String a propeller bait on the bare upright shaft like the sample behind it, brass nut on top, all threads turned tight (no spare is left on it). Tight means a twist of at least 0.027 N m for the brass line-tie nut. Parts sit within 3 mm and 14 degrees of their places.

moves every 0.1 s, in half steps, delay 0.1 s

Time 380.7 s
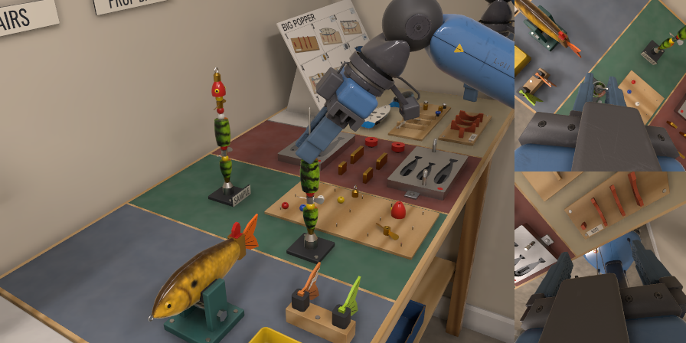C526 R623592520500600500580500560094e695552491 L513575418439579504506500600022e623559411

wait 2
L528486505
L556476511500498500500
L555492524500494500500
L537518538500492500500
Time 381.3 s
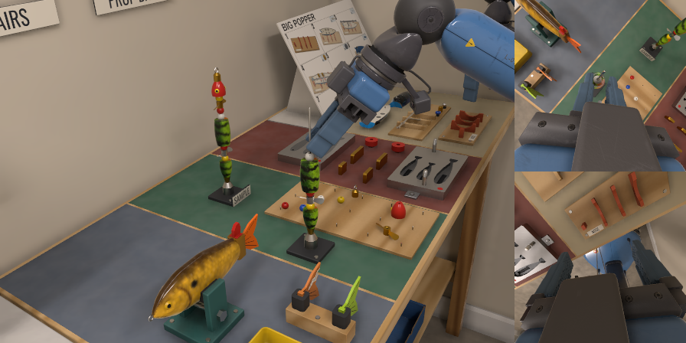C526 R622592520500600500580500560094e694552491 L520573419439579503505500600022e629561411

L509546553500490500500
L483568564500488500500
L465578568500486500500
L453576565500488500500
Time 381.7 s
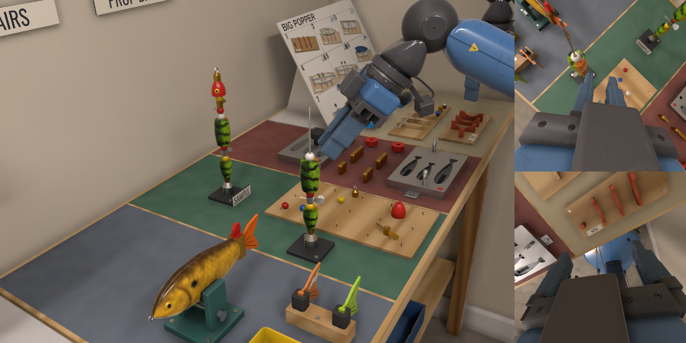C526 R623592520500600500580500560094e695552490 L521584432439579497496500600022e630561414

L446572560502490501500
L445574553502490501500
L450580545500492500500
L457582537500494500500
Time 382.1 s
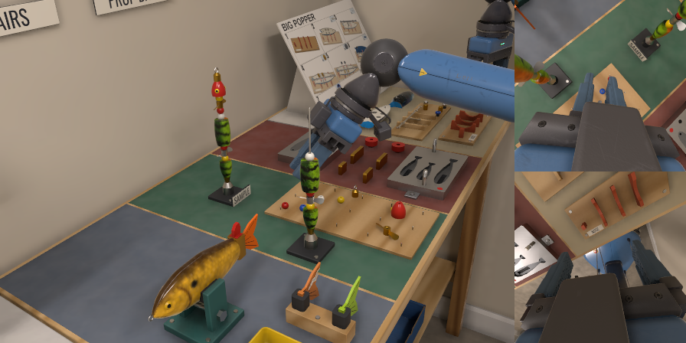C526 R623592520500600500580500560094e694552491 L510599443439579493489500599022e621558419

L472570521502496501500
L486552509
L496528500
L500506500500500500500
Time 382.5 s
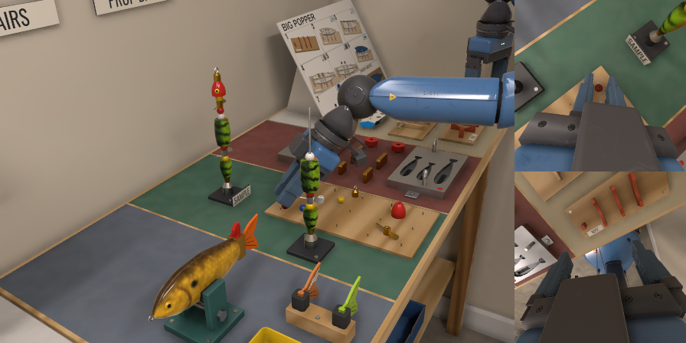C526 R622592520500600500580500560094e695552490 L504614448439579491485500599022e613554424

hold
hold
L498502499500500500486
L498504499
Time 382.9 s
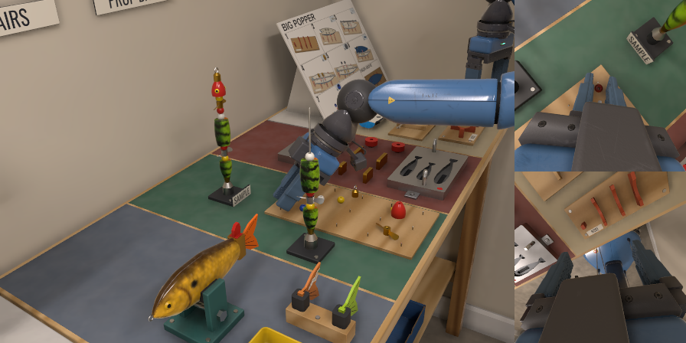C526 R623592520500600500580500560094e695552490 L504615449439579491485500599022e612554424

hold
hold
hold
hold
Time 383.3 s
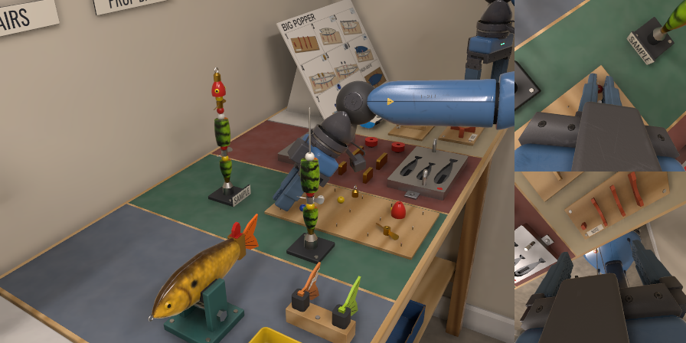C526 R623592520500600500580500560094e695552491 L504616448439579491485500599012e612554424

hold
hold
L502464494500502500500
L504424489500504500500
L507402483500506500500
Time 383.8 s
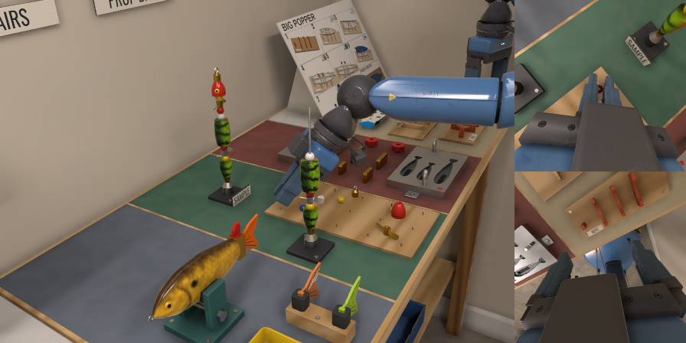C526 R622592520500600500580500560094e695552491 L504608447439579492487500599012e614555423

L507394477500506500500
L507392471500508500500
L508394469500508500500
L509398467498508499500
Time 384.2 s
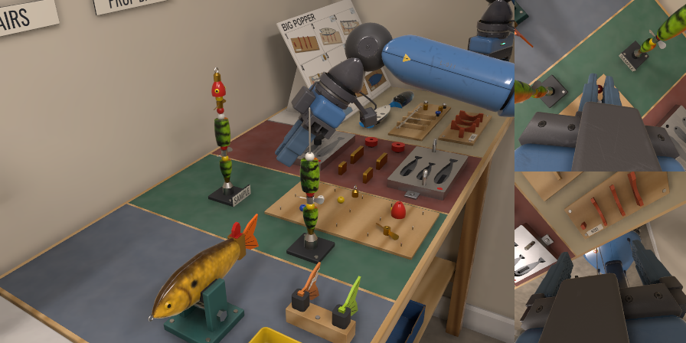C526 R623592520500600500580500560094e695552491 L506585442438579496493499600012e616556420

L510398463498510499500
L511400455500510500500
L514404449500510500500
L518414438500510500500
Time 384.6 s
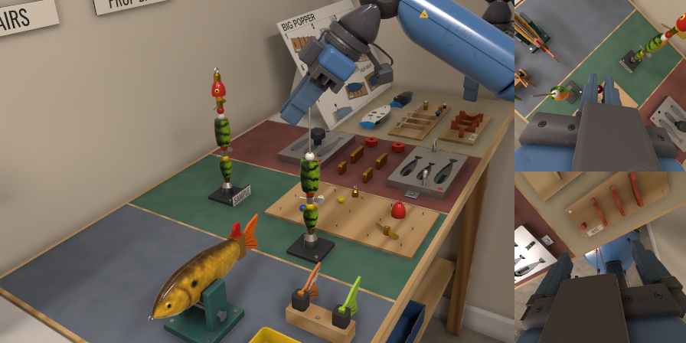C526 R623592520500600500580500560094e695552491 L509563433438579501501500600012e613555417

L519430430500508500500
L518462434500506500500
L514492448498504499500
L508502469
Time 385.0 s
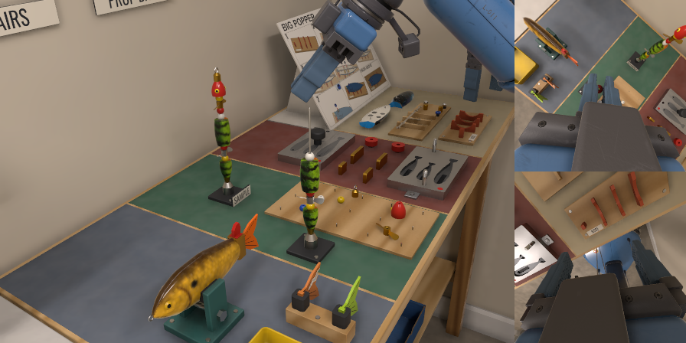C526 R623592520500600500580500560094e695552491 L513554419438579504506500600012e613555412

L502500490500500500500
hold
hold
L500506500
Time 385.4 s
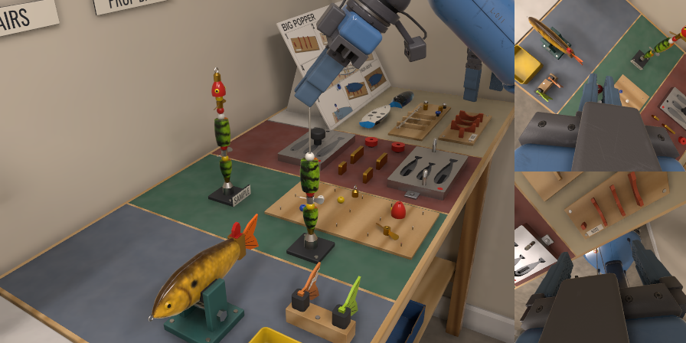C526 R623592520500600500580500560094e695552491 L513554418438579504506500600012e613555411

L500512500
L500510500
hold
hold
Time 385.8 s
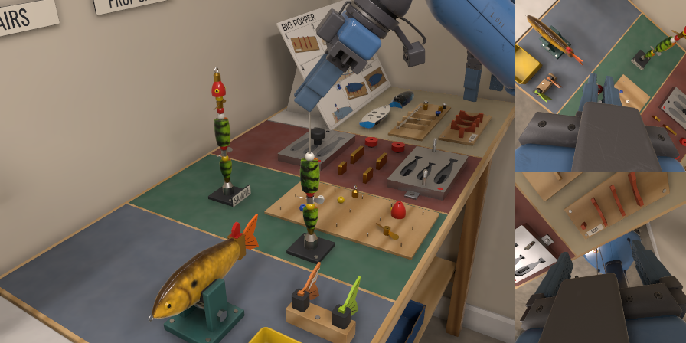C526 R623592520500600500580500560094e695552491 L513556418438579504506500600012e614556411

hold
L500522500
L500548500
L500562500
L500560500
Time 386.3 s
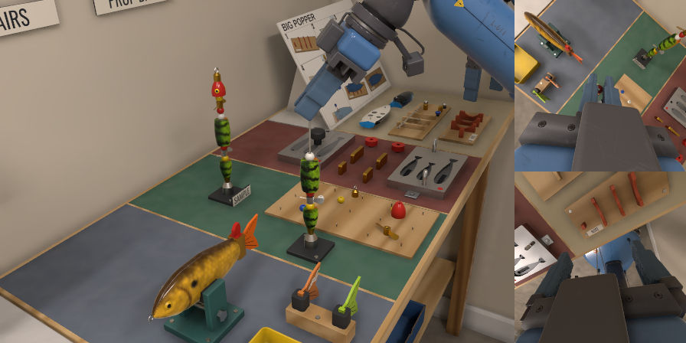C526 R623592520500600500580500560094e695552491 L513563418439579504506500600012e618558411

L503550499
L503534499500500500510
L500518500
hold
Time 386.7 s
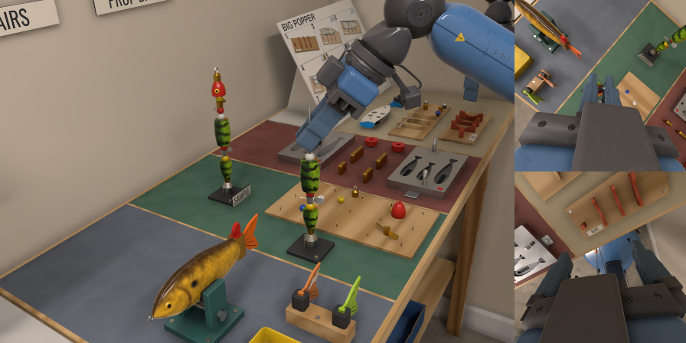C526 R623592520500600500580500560094e695552491 L513572418439579504506500600013e622559411

hold
hold
hold
L526486500500504500500
L553476502500510500500
